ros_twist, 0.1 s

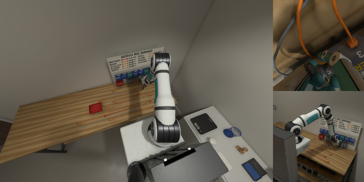R 711 -170 51, 65 0 -76, 76 0 65, 38, tips 0 28 100, 9 -2 147, 16 22 108, -15 20 107, -9 -2 148. Camera 10 162 950, 53 -18 -83, -33 -95 0

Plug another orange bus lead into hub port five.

twist: {linear: {x: 0.001, y: 0.005, z: 0.001}, angular: {x: 0.00, y: 0.00, z: 0.00}}
gripper: {position: 0.038}
thumb: {thumb_x: 0.000, thumb_y: 0.000, thumb_z: 0.000}
index: {index_x: -0.007, index_y: -0.013, index_z: -0.005}
middle: {middle_x: 0.000, middle_y: 0.000, middle_z: 0.000}
ring: {ring_x: 0.000, ring_y: 0.000, ring_z: 0.000}
little: {little_x: -0.008, little_y: -0.020, little_z: -0.002}
